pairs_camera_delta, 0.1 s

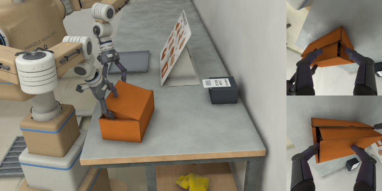R -113 38 1161, 35 60 72, 9 -79 61, 84, tips 0 -46 146, 0 54 146. L -112 -48 1308, 25 96 13, 71 -27 65, 62, tips 0 38 146, 0 -41 147. Base. Camera 726, -8 -86 -49

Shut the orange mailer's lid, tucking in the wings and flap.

R: position x=-1 y=+7 z=+4 rotation rx=-6.4 ry=-1.0 rz=-0.3 grip=+13 thumb thumb_x=+0 thumb_y=-14 thumb_z=-1 index index_x=+0 index_y=+0 index_z=+0 | L: position x=+0 y=-26 z=+29 rotation rx=+2.4 ry=-1.7 rz=+5.5 grip=+1 thumb thumb_x=+0 thumb_y=+2 thumb_z=+0 index index_x=+0 index_y=+1 index_z=+0 | base forward=+0 left=+0 turn_left=+0.0
